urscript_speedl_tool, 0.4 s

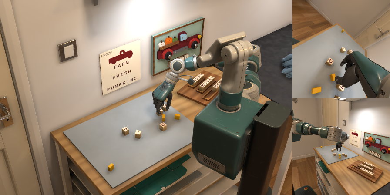R 83 1133 1417, 0 100 1, -75 1 -67, 23, tips 15 20 124, 15 73 125, 6 43 74, -10 40 66, -21 39 59. Base. Camera 1220, 0 60 80, 100 0 0

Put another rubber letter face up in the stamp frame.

speedl(in_tool([-0.011, 0.261, 0.000, -0.01, 0.01, -0.95]), a=5)
rq_move(196)
set_thumb([0.000, 0.000, 0.000])
set_index([0.000, 0.000, 0.000])
set_middle([0.000, 0.000, 0.000])
set_ring([0.000, 0.000, 0.000])
set_little([0.000, 0.000, 0.000])
set_base([0.000, 0.000, 0.000])
